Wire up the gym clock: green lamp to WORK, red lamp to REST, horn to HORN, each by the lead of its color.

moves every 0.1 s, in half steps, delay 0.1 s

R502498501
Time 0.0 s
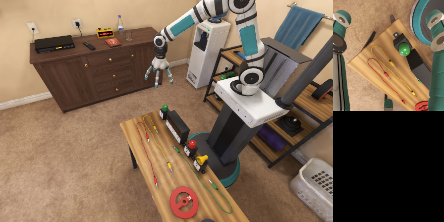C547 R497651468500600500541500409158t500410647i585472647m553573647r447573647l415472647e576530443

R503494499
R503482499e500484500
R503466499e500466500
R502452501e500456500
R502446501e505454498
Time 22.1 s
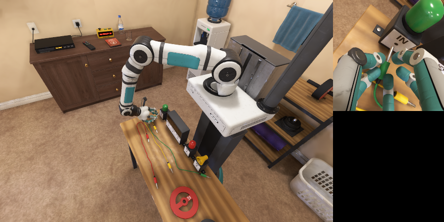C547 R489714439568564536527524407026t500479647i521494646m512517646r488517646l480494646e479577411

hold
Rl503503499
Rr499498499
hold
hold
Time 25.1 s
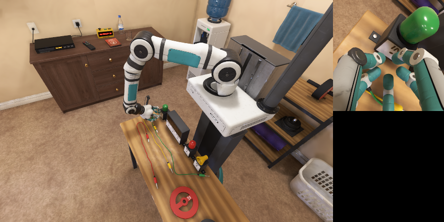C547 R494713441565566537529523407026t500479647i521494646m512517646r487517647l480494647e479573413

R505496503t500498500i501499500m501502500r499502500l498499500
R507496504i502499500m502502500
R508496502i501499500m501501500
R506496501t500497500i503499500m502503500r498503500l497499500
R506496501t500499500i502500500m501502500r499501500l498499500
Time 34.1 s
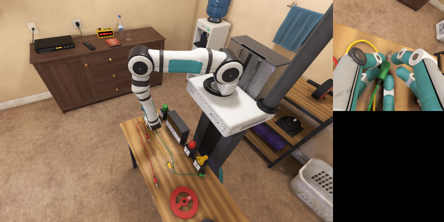C547 R483720441487565575597524496028t500479647i520494647m512517646r486520648l477493648e478579394

R501470498500532500500r500497499l502502499
R499472497500536500500r500496498l503502498
R499476497500536500500r501496498
R498482496500536500500r501496498l503503498
R500486496501536498500r501496498l503503498
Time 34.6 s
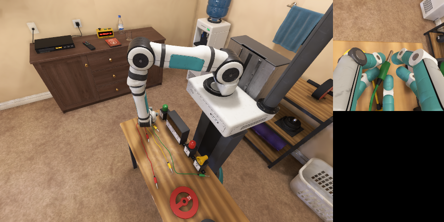C547 R483713440510565576592524468028t500479647i520494647m512517646r486519647l478493648e479570393

R500490496501536498500r500495498l503503498
R502492497500536500500r500495498l503503498
R502494497500536500500l503503498
R501496498500534500500
R503500499500534500500r500495499
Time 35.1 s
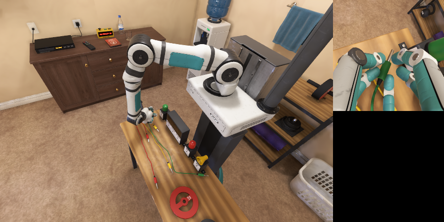C547 R484710439535564568576524439027t500479647i520494647m512517646r487519646l479493647e479570396

R505502498500536500500
R507504499500536500500l503504499
R507506499500534500500r499494499
R510508503500534500500
R511510504499534502500r499494498
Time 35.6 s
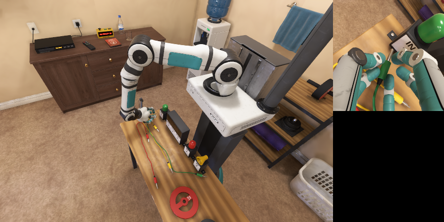C547 R485712438555564553552524418027t500479647i520494647m512517646r488518647l479493647e478573403

R513510505499532502500
R513508505500528500500l503505498
R511506504500522500500
R508504502500514500500
R506502501
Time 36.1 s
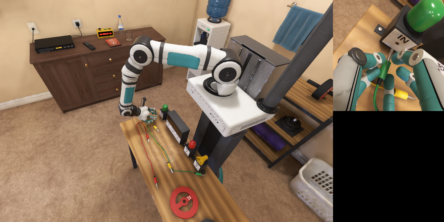C547 R488714438567565536527524407026t500479647i520494647m512517646r488518647l479492647e479577411

R503500502500502500500
R502498501r498494498l503506498
hold
hold
Rl504506498
Rr497494498
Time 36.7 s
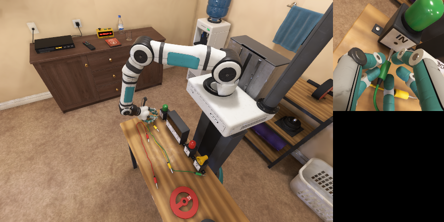C547 R489715439569564534524524406027t500479647i520494647m512517646r488518647l479493647e479578412

R503498499
Rl504506497
hold
hold
Rr498493498
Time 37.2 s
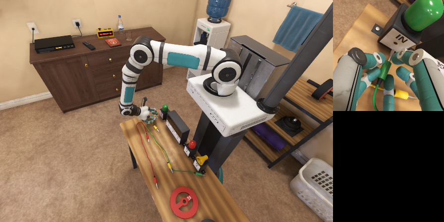C547 R489715438569564534524524406027t500479647i520494647m512517646r487518647l480493646e479578412

Rl503506498
hold
R504496500502496497500l503507498
R508496502503494495500r498492498
R509496505503492495500
R509496505503492495500r499492498
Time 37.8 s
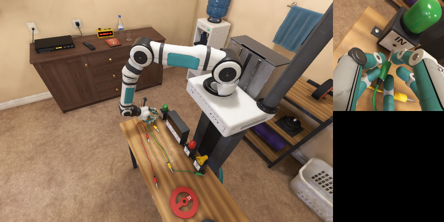C547 R490714439569562537528524407027t500479647i520494647m512517646r487518647l480493647e479578411

R511498504
R511498504
R510498506r499491498
R510498506
R509498505r499491497
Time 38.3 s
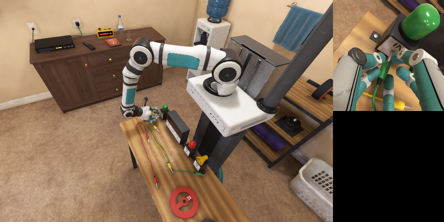C547 R493714440569560540531525408027t500479647i520494647m512517646r487518647l479493647e479579411

R507498504
R508496502
R508496502t500498500i502499500m502502500r498493497l501507498
R507496504
R507496504t500498500i502499500r498493497
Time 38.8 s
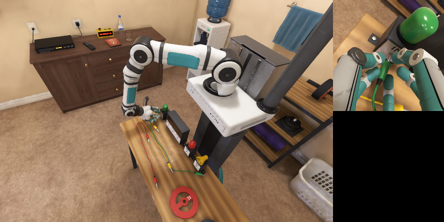C547 R494713441569561539531525408029t500478647i521493647m513518646r486518647l478493647e479578412

R508496502t500497500i503499500m502503500r497495497l499505497
R508496502t500498500m501502500l500505497
R507498504501500498500t500496500i504499500m502504500r496498498l498504498
R505498503502500497500t500498500i502499500m501502500r498497498
R504498500503500495500t500495500i505498500m503504500r497500499l497502499
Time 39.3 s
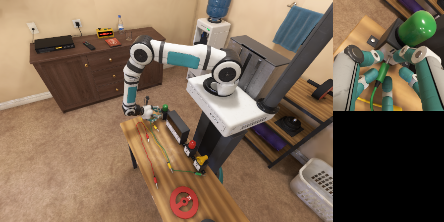C547 R495713442569560540531525408037t500473647i525492647m515521646r482520646l474494646e479577412

R503498499503500495500r497501499l497501499
Rr498502499l497500499
Rr499502500l498499500
hold
Rr501502501l500498501
R497500498r502502501l501497501
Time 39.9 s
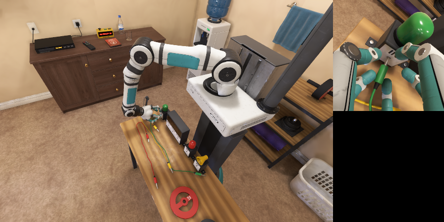C547 R495713442571557541532525409045t500469647i529490647m518525646r480523645l470493645e479579412

R488506493r502502501
R480512486500502500500t500503500i498501500m499498500
R478514483t500506500i494502500m497495500r503497501l503501501
R480512486500502500500t500509500i491503500m495493500r504494501l507502501
R488506493t500510500i490504500m494491500r506492500l509503500
